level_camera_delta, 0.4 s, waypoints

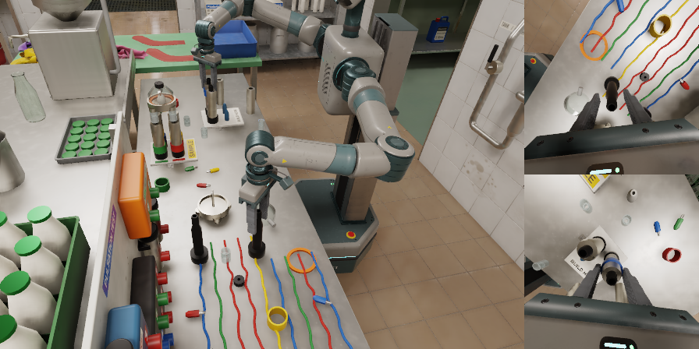R -220 734 1516, 0 100 0, -80 0 59, 52. L 14 750 693, 1 100 0, -48 0 -88, 56. Base. Camera 888, 2 64 77, 100 -4 0

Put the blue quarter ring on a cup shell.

R501566500500500500494 L501537500500500500500 B500500500
